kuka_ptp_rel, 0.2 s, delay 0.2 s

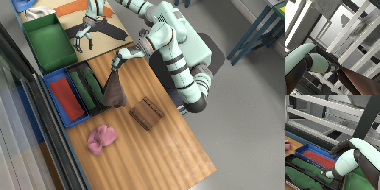R joints 102 85 -47 112 105 -66 83, 602 -157 1023, 14 55 -83, 98 7 21, 39, tips 13 14 105, 18 65 106, 4 65 106. L joints 147 63 -58 91 99 -117 90, 583 143 1271, 61 8 -79, -79 1 -62, 0, tips 13 -37 105, 18 -42 105, 4 -35 102. Torso joints 72. Base. Camera 741 506 1938, -27 -31 -91, -87 49 8

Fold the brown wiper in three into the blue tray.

R: PTP_REL {A1 -0.85, A2 -0.84, A3 0.84, A4 -1.27, A5 2.32, A6 1.86, A7 -2.09}
R: GRIP(39.3)
L: PTP_REL {A1 -1.51, A2 0.76, A3 2.06, A4 0.49, A5 0.02, A6 3.15, A7 -3.65}
L: GRIP(0.2)
